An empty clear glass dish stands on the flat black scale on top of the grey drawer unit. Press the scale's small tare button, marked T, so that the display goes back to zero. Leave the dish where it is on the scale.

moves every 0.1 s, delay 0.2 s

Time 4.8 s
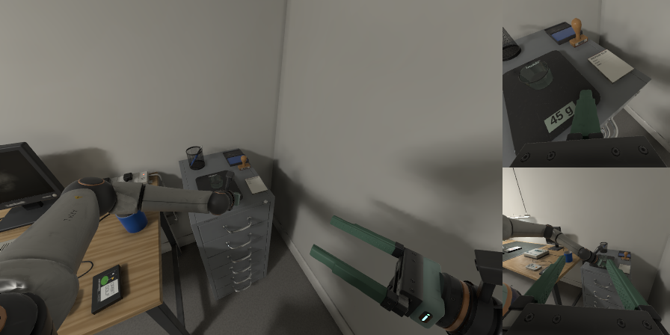C536 R533569297426507566567514573080e595614207 L486635386514562577598500482000e417568317

L500501500
L500501500
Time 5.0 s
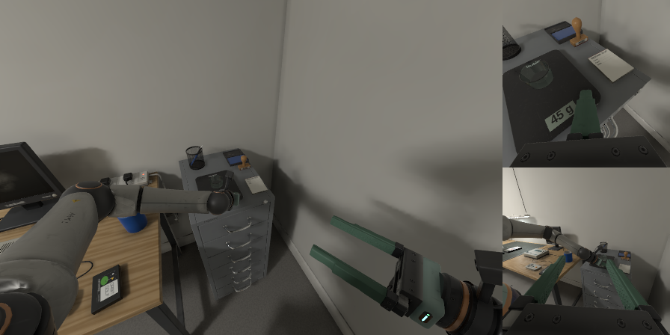C536 R533570297426507566567514573080e595614207 L485635386514562577598500482000e415571316

hold
L499497498
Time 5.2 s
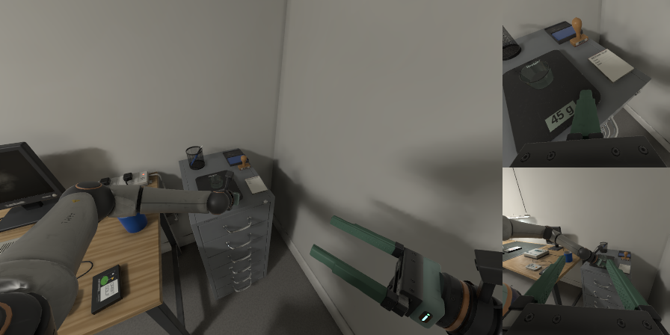C536 R533569297426507566567514573080e595614207 L485635386514563577598500482000e415571316

L499490497
L499480494499500500540
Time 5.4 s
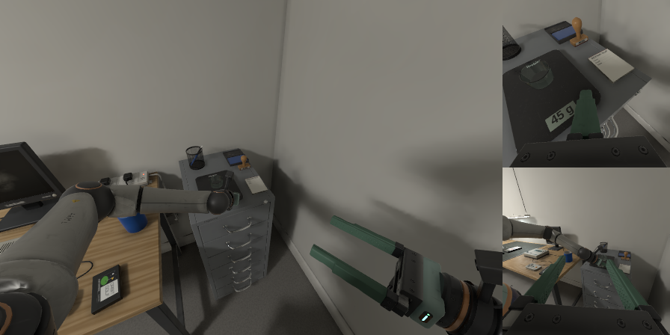C536 R533569297426507566567514573080e595614207 L485635386514563577598500482000e415571316

L498472488500500500540
L497467481500500500540
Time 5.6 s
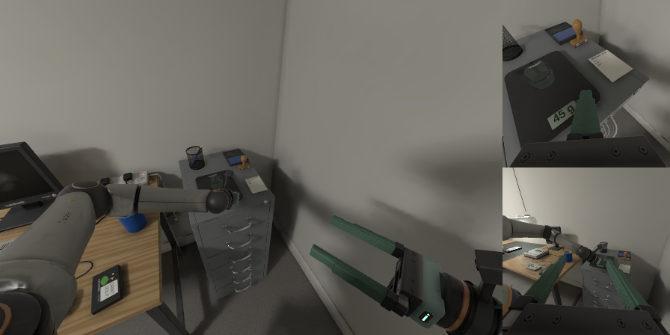C536 R533569297426507566567514573080e595614207 L485633385514563576598500482000e414570315

L495466474500500500540
L494467470500500500540
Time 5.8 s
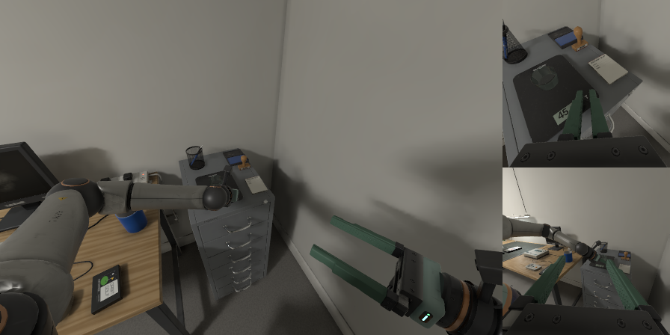C536 R533569297426507566567514573080e595614207 L484626381514563576598500482017e412567315

L494470468500500500540
L495474471500500500540e490488494
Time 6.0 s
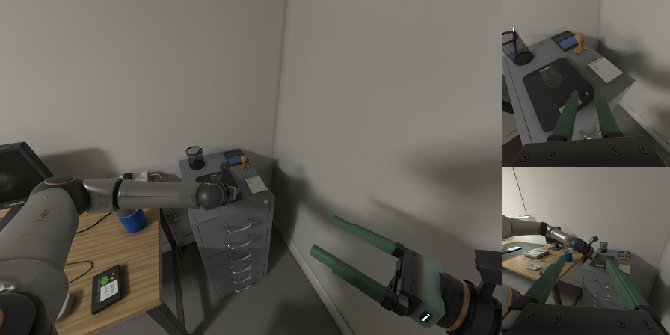C536 R533569297426507566567514573080e595614207 L483618375514563576598500482035e408565313

L496481476500500501532
L497487483
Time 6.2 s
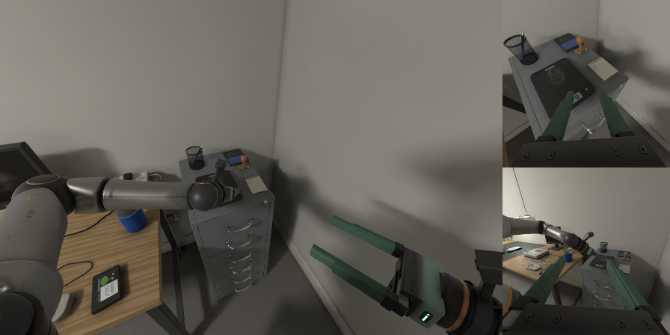C536 R533569297426507566567514573080e595614207 L482612368515563576598499482053e404562311

L498491489
L499495494
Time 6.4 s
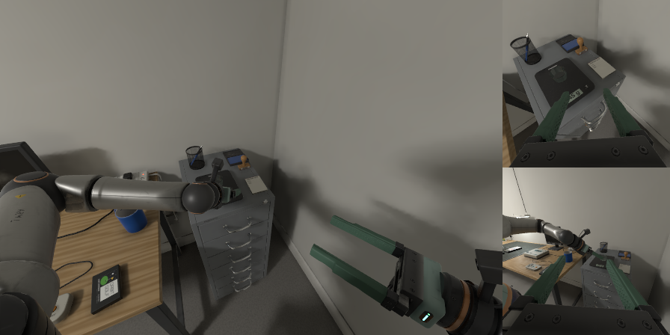C536 R533569297426507566567514573080e595614207 L481608363514563576598500481071e402560310

hold
hold
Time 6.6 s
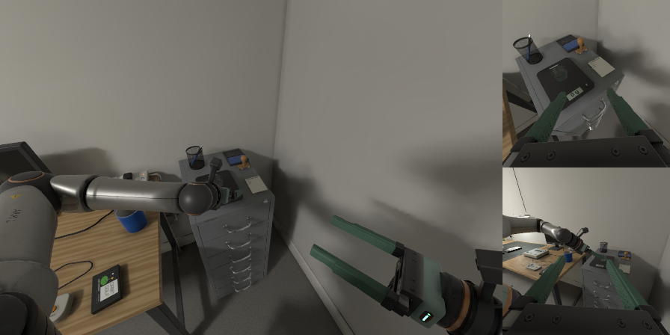C536 R533569297426507566567514573080e595614207 L481606361514563576598500482080e402559309

hold
hold
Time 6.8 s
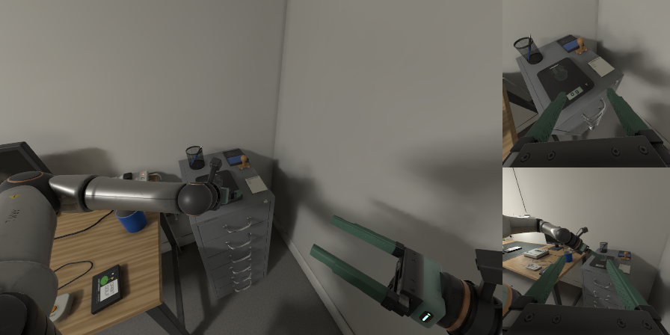C536 R533569297426507566567514573080e595614207 L481606361514563576598500482080e401559309

hold
hold
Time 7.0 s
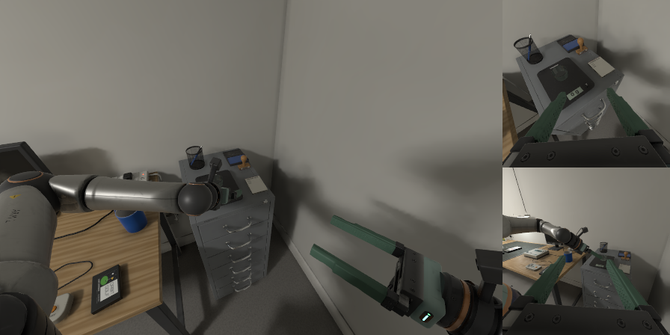C536 R533569297426507566567514573080e595614207 L481606361514563576598500482080e401559309

hold
hold
